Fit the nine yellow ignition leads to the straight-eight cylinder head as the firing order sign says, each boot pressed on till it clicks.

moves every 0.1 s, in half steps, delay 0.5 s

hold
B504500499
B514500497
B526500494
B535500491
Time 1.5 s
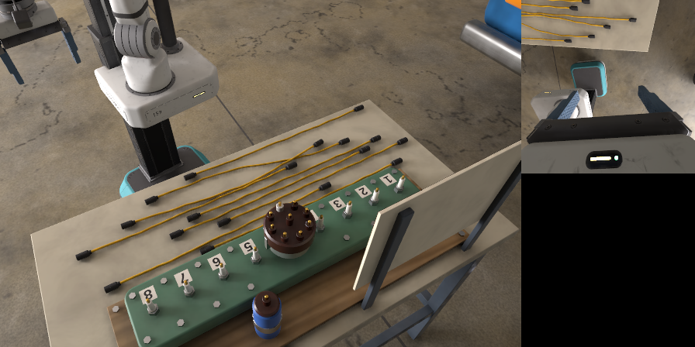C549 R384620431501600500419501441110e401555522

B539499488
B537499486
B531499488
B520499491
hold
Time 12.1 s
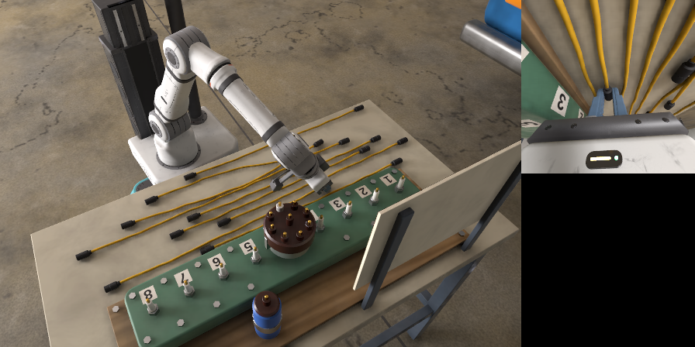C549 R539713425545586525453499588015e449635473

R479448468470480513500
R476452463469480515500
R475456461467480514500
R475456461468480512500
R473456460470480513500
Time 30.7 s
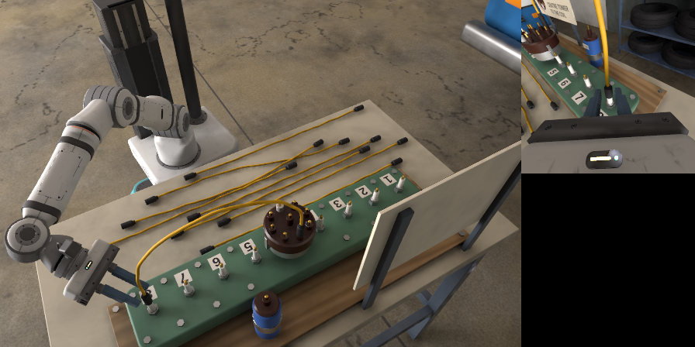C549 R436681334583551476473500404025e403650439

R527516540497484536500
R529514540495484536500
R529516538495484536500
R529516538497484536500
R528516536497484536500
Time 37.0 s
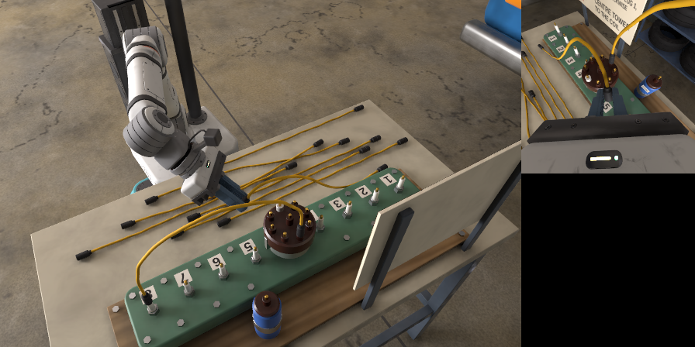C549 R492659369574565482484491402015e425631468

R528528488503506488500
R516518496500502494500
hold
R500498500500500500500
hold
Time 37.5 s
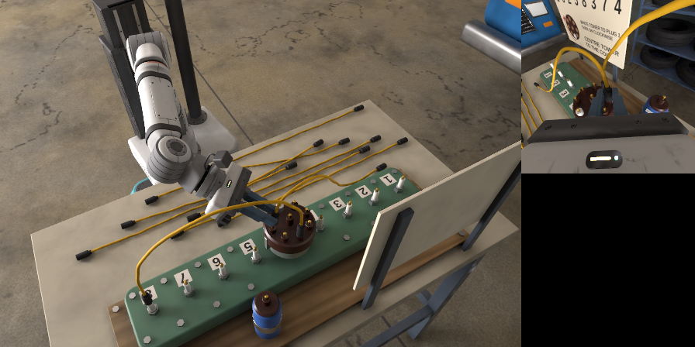C549 R506661362586544475473499404015e428633465

R500500500
hold
R500506502
R500512502
R500514500500498500500
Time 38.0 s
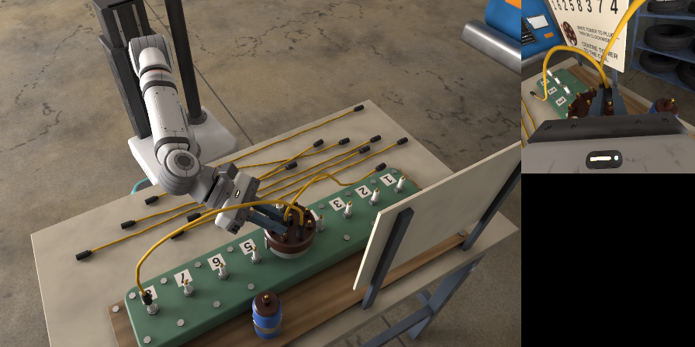C549 R509664361588541474471501404015e429634464

R500516500
R500520500500500502500
R502524500501500504500
R502530500
R502534500505500505500
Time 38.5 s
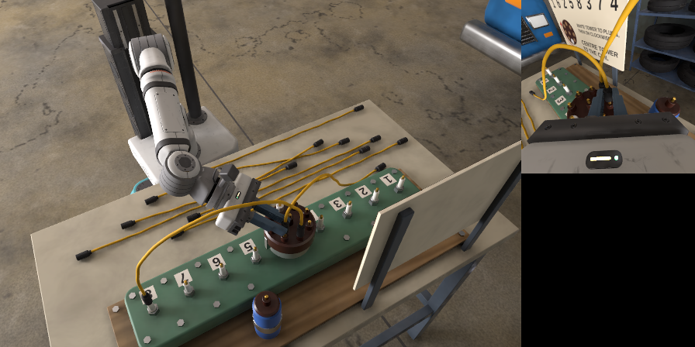C549 R509666361588541475472501404015e429634464

R502538500504500507500
R504538501
R504540501
R504540501506498510500
hold
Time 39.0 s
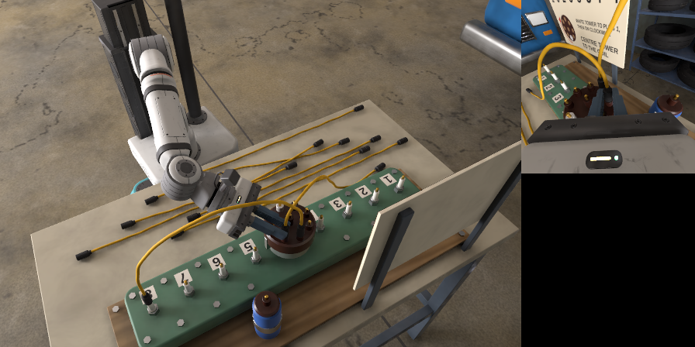C549 R509670361588541474471501404015e429634463

hold
R502528500506498508500
R502514500505498505500
R500504502503498503500
R500496502500498500500
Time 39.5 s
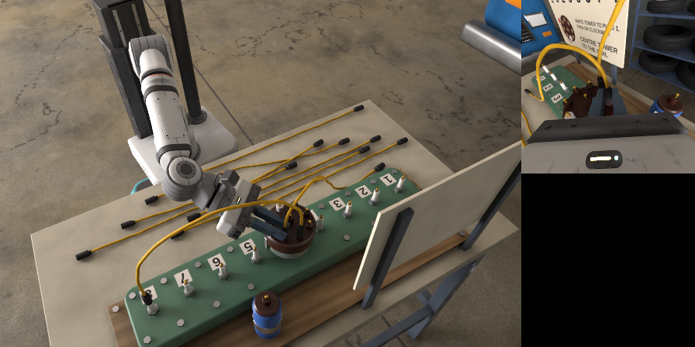C549 R509670361588540473471500404015e429634463

R500494502
hold
hold
R500498502500500498510
R498500501
R496500501500500500500
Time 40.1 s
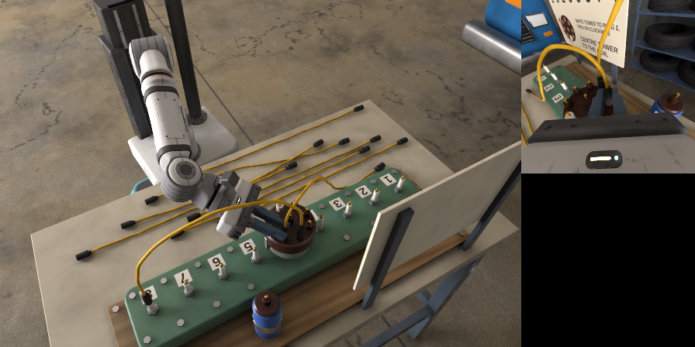C549 R509670361588540474472501404015e429634463

R491500502
R475490508501502502500
R459480516503504503500
R458480527512510509500
R470488538521516516500
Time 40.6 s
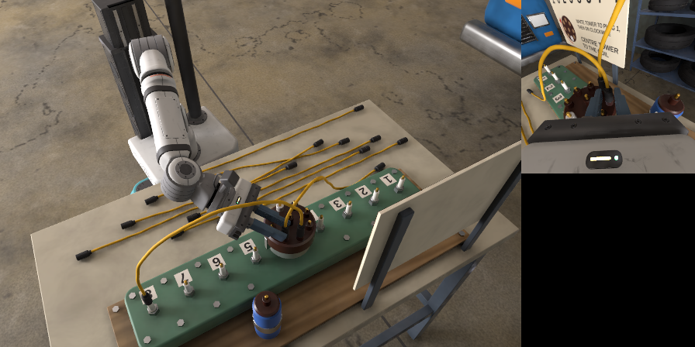C549 R508669361588540475472501404025e429634463

R486496548526520519500
R496500555526522519500
R506506557524522519500
R510506556524524519500
R512510557527524517500
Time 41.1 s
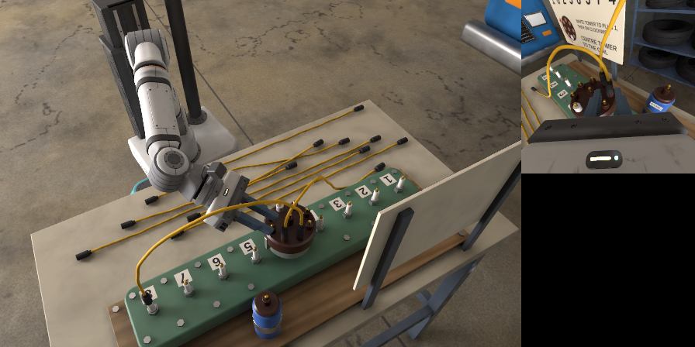C549 R501666365584546473467505406025e425630471

R514510557525524517500
R516510558525524517500
R518510558525526515500
R519512556525526515500
R518512558523526514500
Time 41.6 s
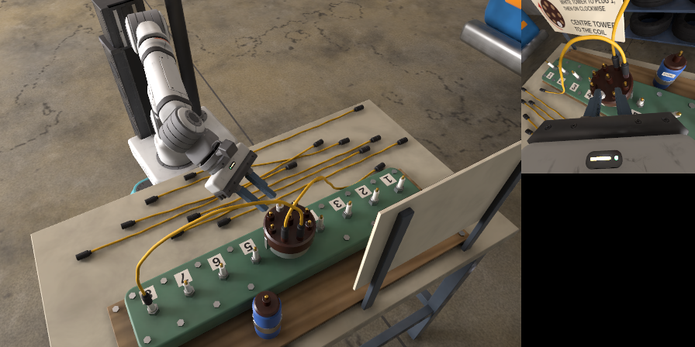C549 R501667380569566470446519418025e425626484

R520512561524528512500
R521514565524530512500
R523514566522530510500
R524514566520530509500
R528514567521530507500
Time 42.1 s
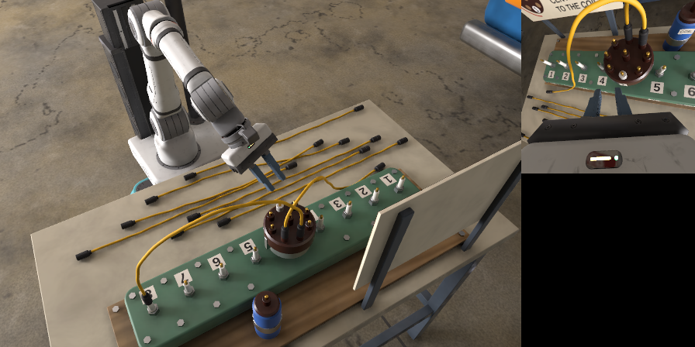C549 R506670395551581473426526438025e426625490

R533516566521532507500
R538518563519534505500
R546520563519534505500
R553522559518532502500
R561522553518534502500
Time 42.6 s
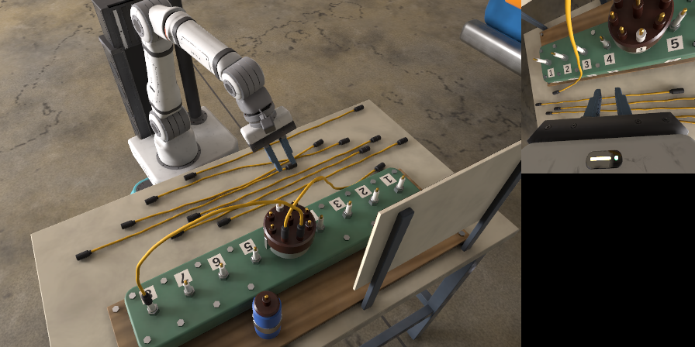C549 R511674412536591478410527466025e428625494

R567522546518534501500
R573524537516534500500
R576524527517534498500
R579522522517534498500
R581524514517534496500
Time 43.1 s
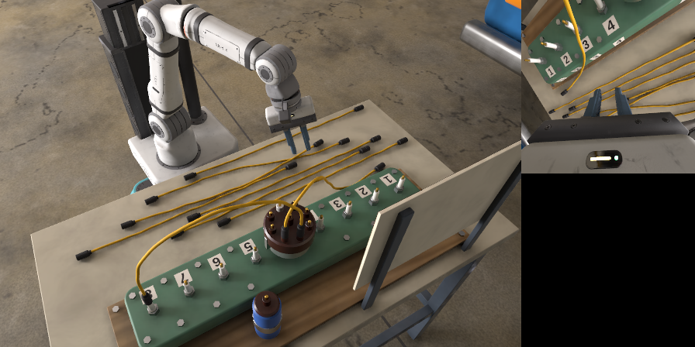C549 R523679429526595485403526499025e435626493

R582524509517534496500
R581522506519532497500
R579524506521532497500
R577526505522532495500
R575528507524530496500
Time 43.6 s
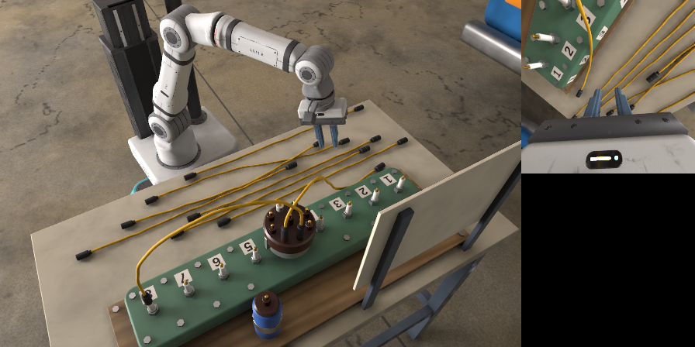C549 R543685437522597492409523534025e452632486

R568530507524528496500
R562536508526526496500
R548538508524524496500
R531542508521520497500
R518542511517514498500
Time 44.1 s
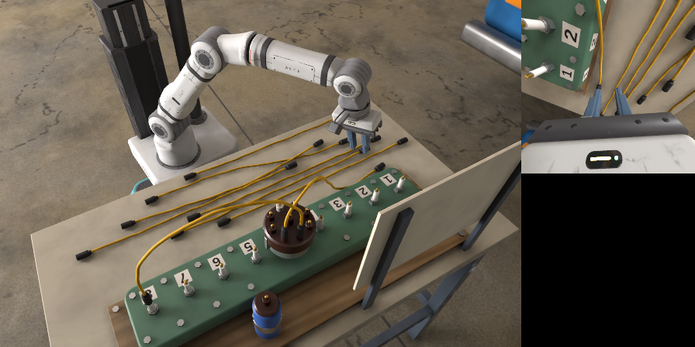C549 R565692439524597504424516563025e470645478

R512540509511510499500
R505526505
hold
hold
hold
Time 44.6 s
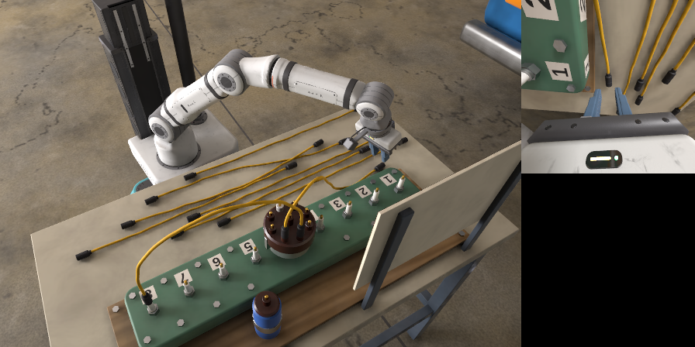C549 R577702441528594519440502580025e479654472

R502512500505498495500
R502524500508496492500
R500534500506496493500
R500532502
R500522500
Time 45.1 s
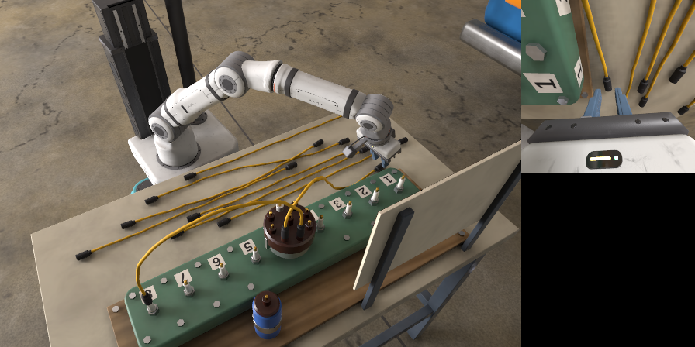C549 R578706442529593521442500582025e479654473

hold
hold
R500500500500500500475
hold
hold
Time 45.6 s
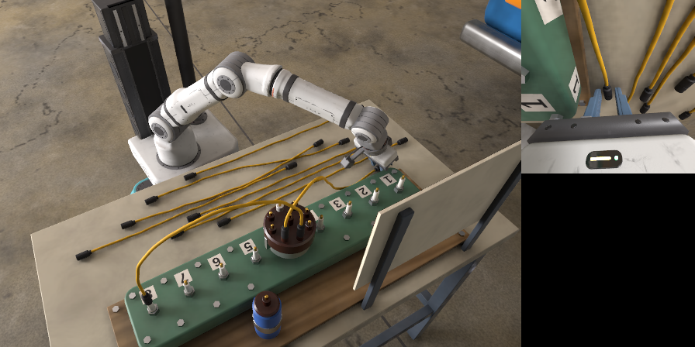C549 R579713442533591525441499580025e478654472

hold
hold
hold
R499478498495498503500
R495456495490496508500
R491446487480494514500
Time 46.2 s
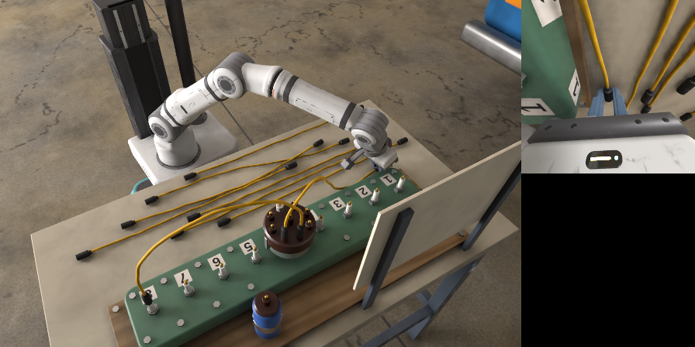C549 R579713442533591525441499580015e478654471

R486450480473490518500
R482454473470488521500
R478458464469488523500
R475464459469488523500
R473468458470488521500
R472470458468488521500
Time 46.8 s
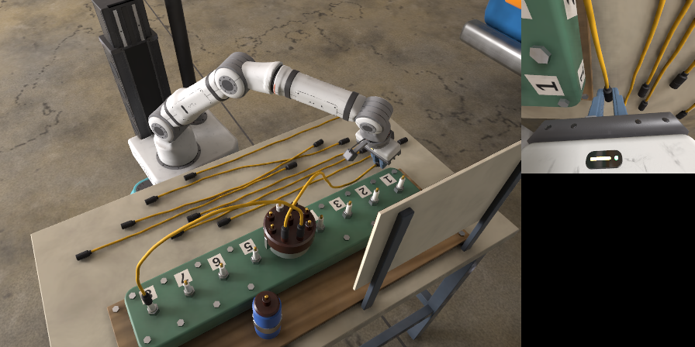C549 R577705440525595517438503578015e481655473

R470472457467488523500
R472470458467488523500
R472472456470488521500
R472474456470488521500
R470472455467488523500
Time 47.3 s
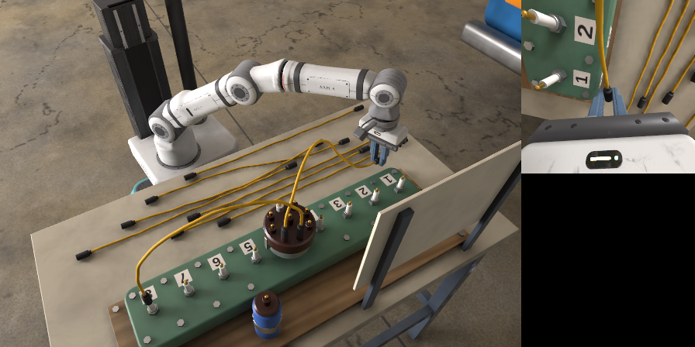C549 R571695430505599491428510568015e487662473

R470472455467488523500
R470474455470488521500
R472474456470488521500
R472474458468488521500
R472476456468488521500
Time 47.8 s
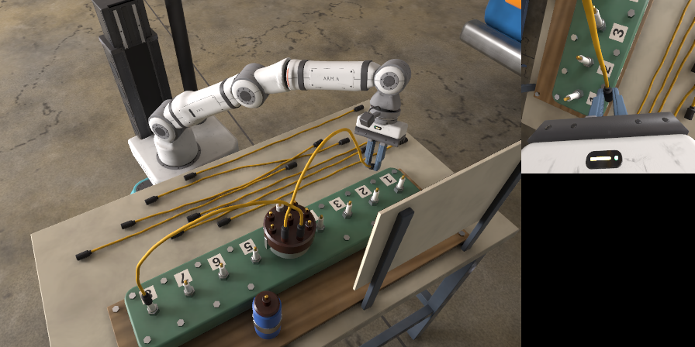C549 R563688418489592463418513556015e489663475

R470474455468488521500
R472478456469488523500
R472480456470488521500
R475484459472490520500
R478490464475492516500
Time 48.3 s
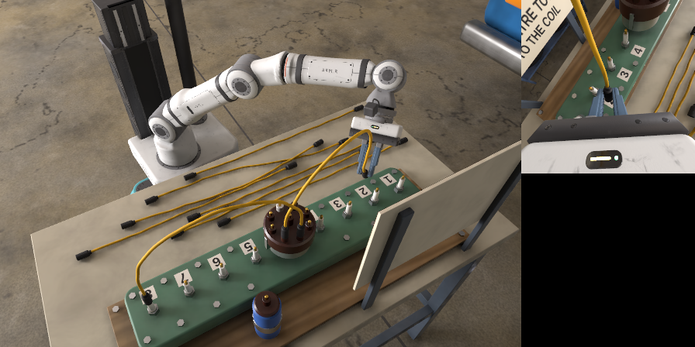C549 R556681406478574436410510543015e484656478

R484508467482494512500
R487520472490496508500
R492516483495498503500
hold
hold
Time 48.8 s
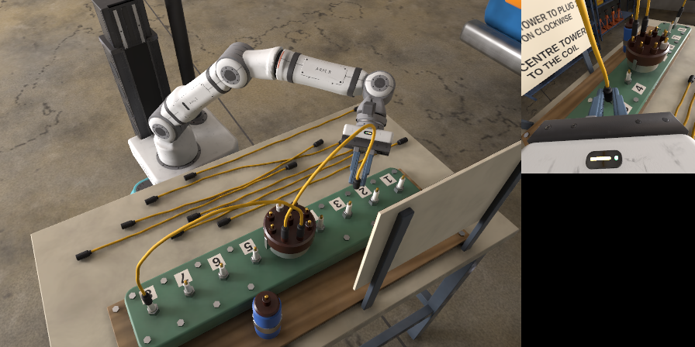C549 R548676394473549417405502532015e478650479

hold
R500506500500498500500
R500512498
R500516498
R500516500
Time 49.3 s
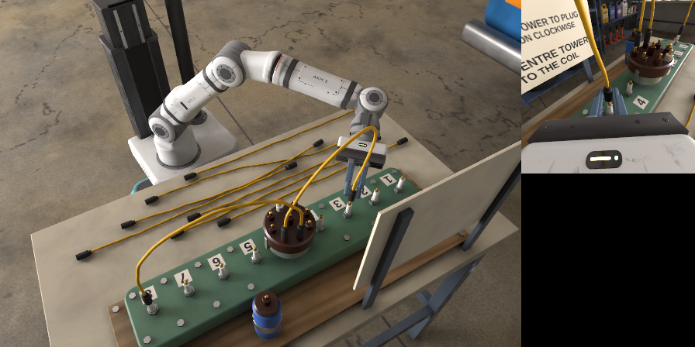C549 R546679389473542413404500530015e477650478

R500520500502500499500
R498524500
R499532496504500499500
R500538494508500500500
R500532494
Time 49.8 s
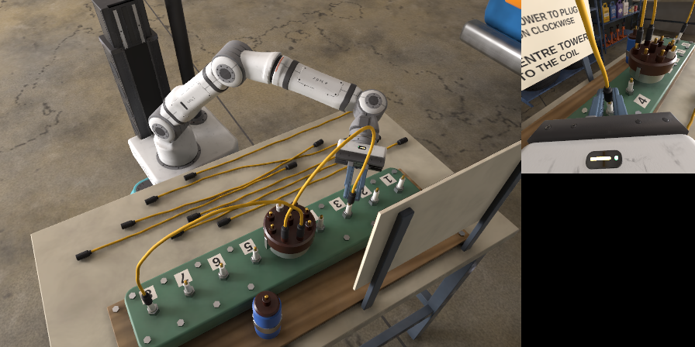C549 R546682389474542413404500529015e477650478

R500538494508500500500
hold
R500540494
hold
hold
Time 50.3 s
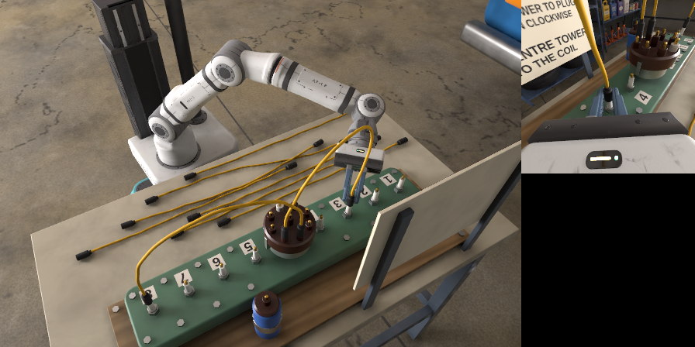C549 R546684390475542413404502528015e477649478

R500526494508502502500
R501514496503502503500
R500504498501502502500
R500496498500500502500
R500494498
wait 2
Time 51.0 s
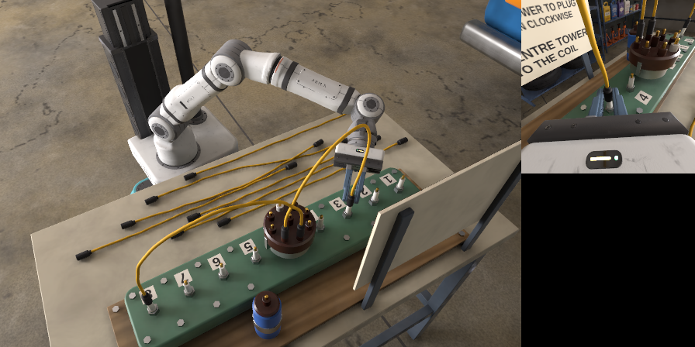C549 R546684390475542413404501528015e477650478

hold
hold
hold
R500496500498500500510
R500500500500500500509
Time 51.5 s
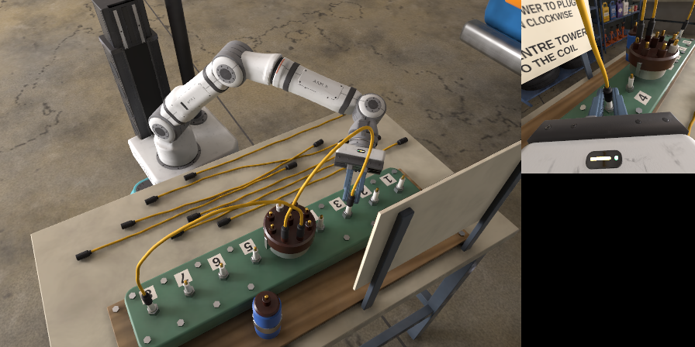C549 R546684390474542413404500529015e477650478

R501498502
R502496509
R508490527500500498500
R509484546505502497500
R505490555515506491500
R500498558525508484500
R495504559530510479500
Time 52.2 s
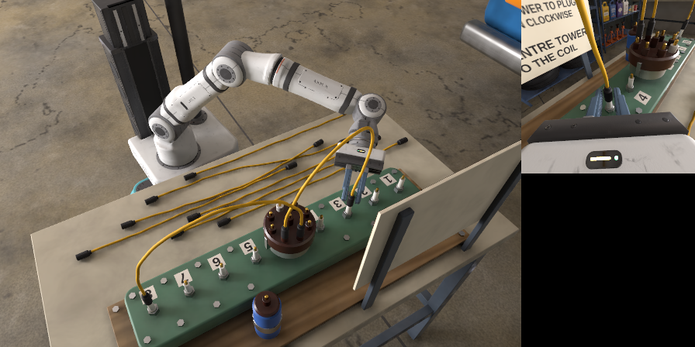C549 R546684390474542413404500529024e477650479

R493506560530510479500
R491510560530512479500
R491510560532512479500
R491510560532510479500
R492510558530510481500
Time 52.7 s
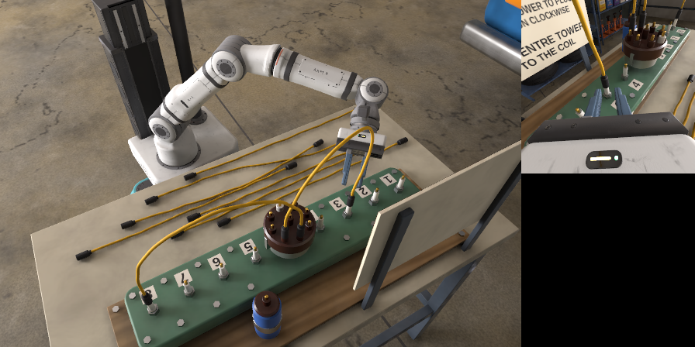C549 R548682403475555420406504533024e475646483

R489512559530510481500
R490514557532510479500
R490512557532510479500
R490512557532512479500
R489512559532512479500
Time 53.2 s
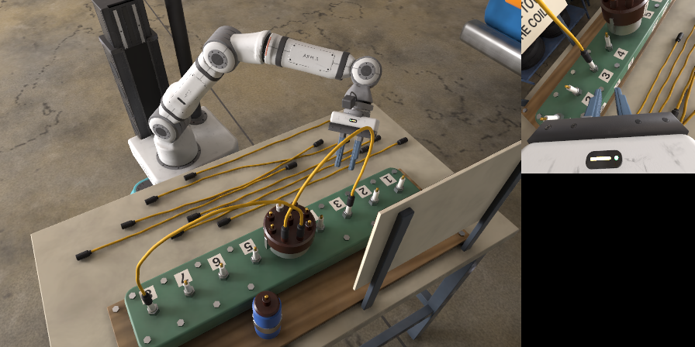C549 R546685419481579441411511544024e469641486

R489512559530510479500
R489512559530510481500
R490514557530510481500
R490514557532510479500
R490516557532510479500
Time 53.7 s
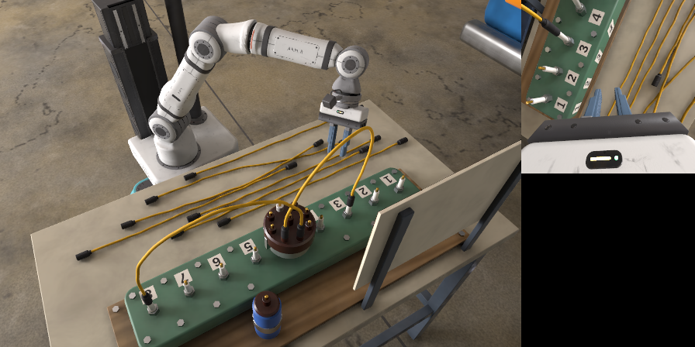C549 R543688434492594467418513556024e460635488

R490518555532512479500
R490520555530512479500
R491522553530510479500
R492528549530508481500
R495534538527508482500
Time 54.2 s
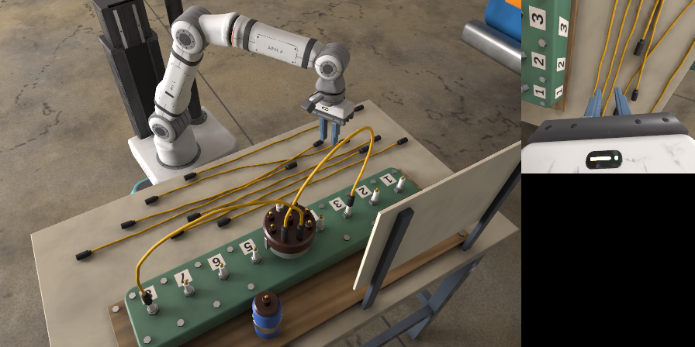C549 R540692450509599495427511567024e449630491

R496536526522508485500
R496538517518506488500
R497536514512504493500
R498524508507502496500
hold
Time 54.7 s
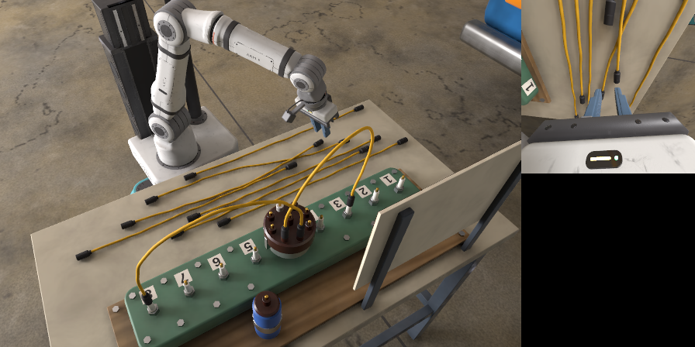C549 R538698464528594519435504576024e440627494

hold
hold
R498512500499500504500
R496524499497502505500
R498534500
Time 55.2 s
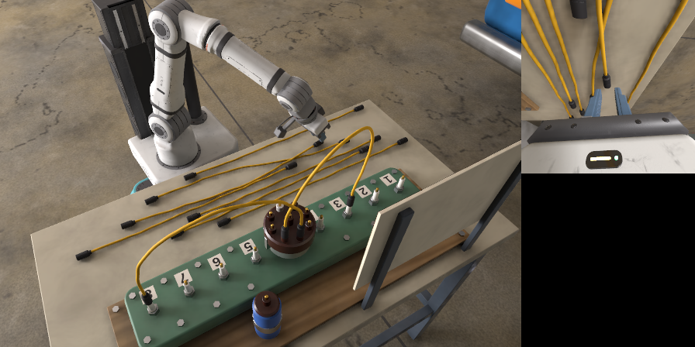C549 R537706467537588529438500579024e439626494

R500532500
R500522500
R500508500
hold
hold
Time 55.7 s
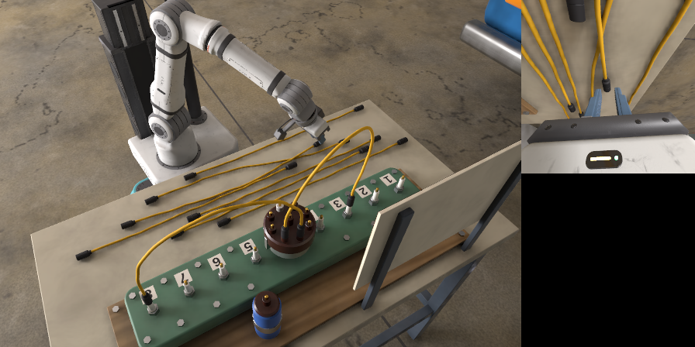C549 R537710467535590528439499579024e440627493

R500500500500500500476
hold
hold
hold
hold
hold
